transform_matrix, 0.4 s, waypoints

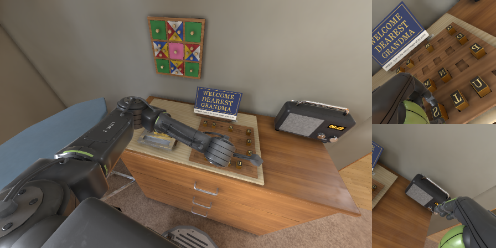R 436 -307 352, 0 0 -100, 100 0 0, 96, tips 15 -12 123, 21 106 124, 4 106 125, -13 107 122, -28 104 102. L 418 26 41, 0 0 -100, -99 -12 0, 9, tips 15 -30 124, 16 -65 125, 7 -43 70, -10 -40 62, -21 -40 56. Base. Head 24 45. Camera 97 31 535, 65 28 -71, 40 -92 0
right matrix: 0.000 1.000 -0.003 0.436 1.000 0.000 0.002 -0.307 0.002 -0.003 -1.000 0.352; gripper: 0.096; thumb: 0.015 -0.012 0.123; index: 0.021 0.106 0.124; middle: 0.004 0.106 0.125; ring: -0.013 0.107 0.122; little: -0.028 0.104 0.102
left matrix: 0.124 -0.992 0.002 0.418 -0.992 -0.124 -0.002 0.026 0.002 -0.001 -1.000 0.041; gripper: 0.009; thumb: 0.015 -0.030 0.124; index: 0.016 -0.065 0.125; middle: 0.007 -0.043 0.070; ring: -0.010 -0.040 0.062; little: -0.021 -0.040 0.056
base: 0.000 0.000 0.000
head: 0.410 0.784

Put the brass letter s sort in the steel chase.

right matrix: 0.000 1.000 -0.003 0.436 1.000 0.000 0.000 -0.308 0.000 -0.003 -1.000 0.352
left matrix: 0.124 -0.992 0.002 0.419 -0.992 -0.124 -0.002 0.036 0.002 -0.002 -1.000 0.072; gripper: 0.000; thumb: 0.017 -0.048 0.119; index: 0.018 -0.048 0.120; middle: 0.007 -0.043 0.065; ring: -0.010 -0.041 0.057; little: -0.021 -0.041 0.053
